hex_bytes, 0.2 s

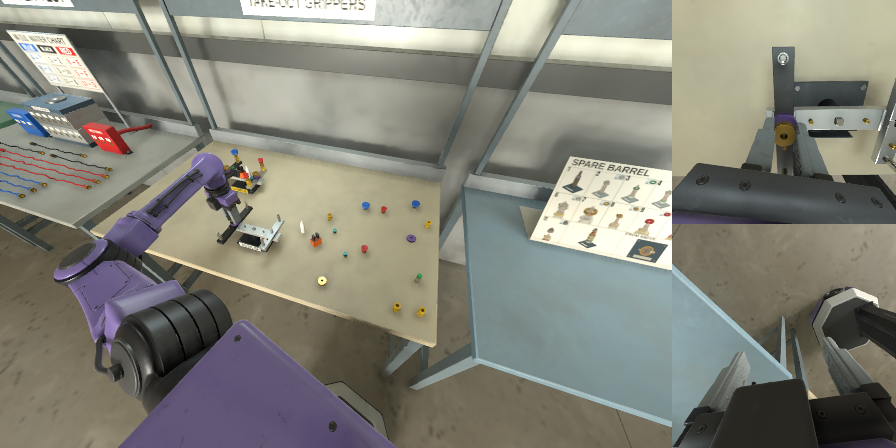R 525 447 -71, 0 100 0, -75 0 -66, 94. L -364 577 543, 0 100 0, 87 0 -49, 25. Base. Head 34 48. Camera 669, 0 75 66, 100 0 0

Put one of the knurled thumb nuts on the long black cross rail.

800800800800800800000800800800800800800D6A800800800800800
